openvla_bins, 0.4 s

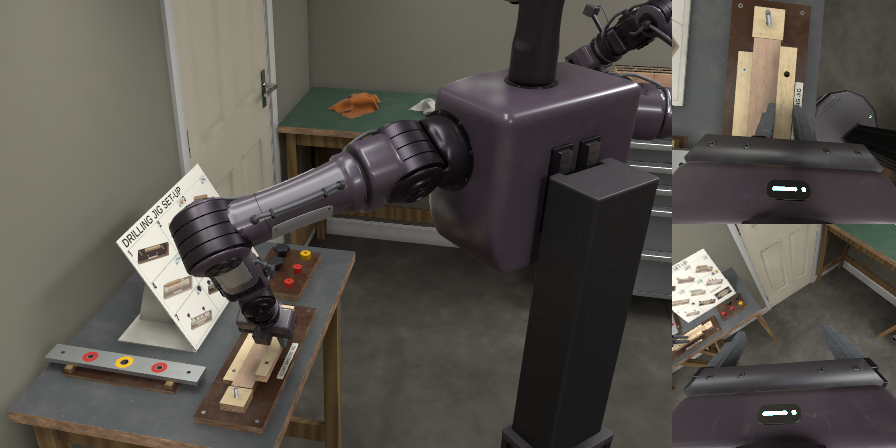R 491 -322 1546, -57 35 74, 69 -28 67, 110. L -128 246 1451, 12 55 83, 97 10 -20, 24. Base. Camera 968, -1 -88 -47

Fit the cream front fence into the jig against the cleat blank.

128 128 128 128 128 128 255 128 135 132 128 128 128 32 128 128 128
